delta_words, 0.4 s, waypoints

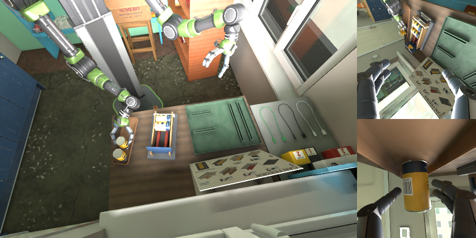R -359 873 292, 3 42 -91, 100 0 4, 63, tips 0 -40 145, 12 39 146, -12 41 147. L 150 595 562, -53 56 -64, 68 73 9, 109, tips 0 64 146, 12 -62 147, -12 -62 147. Base. Camera 1734, -3 90 44, 100 4 0

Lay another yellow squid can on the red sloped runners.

R down 10 tipaway 0 close 15t500508500i500492500m500492500 L right 0 tipaway 0 open 1t500500500i500500500m500500500 B500500500
